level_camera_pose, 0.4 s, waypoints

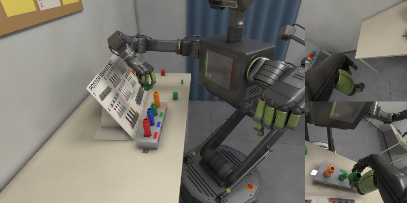R -62 406 783, -1 100 0, 90 1 -43, 20, tips 15 28 124, 24 64 125, 6 63 125, -10 43 56, -22 42 51. L 235 298 336, 0 100 1, 93 0 37, 27, tips 15 -17 125, 15 -75 125, 6 -44 74, -10 -41 66, -21 -39 59. Base. Camera 599, -4 53 85, 100 8 0
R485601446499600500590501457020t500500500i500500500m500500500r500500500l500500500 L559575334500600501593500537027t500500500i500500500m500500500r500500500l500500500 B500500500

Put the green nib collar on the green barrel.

R490613442500600500596500471005t500515496i499494498m500491496 Li500499500
